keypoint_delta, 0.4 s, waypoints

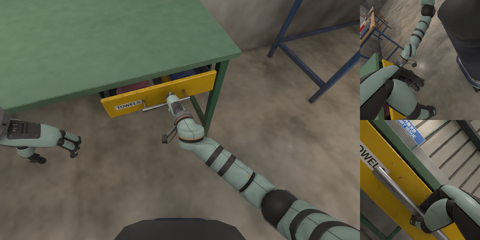R -42 534 406, -23 71 66, -24 -70 67, 0, tips 12 30 104, 15 38 102, 4 39 101. L -256 351 125, -19 98 -8, -90 -21 -37, 42, tips 13 -12 105, 18 -67 105, 3 -67 105. Base. Head 0 45. Camera 1254, 0 86 52, 100 0 0

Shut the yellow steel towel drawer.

R494499518499496503499495502t504528487i502492496m500500500 L500500500503501502495499499t500500500m500500500 E500501
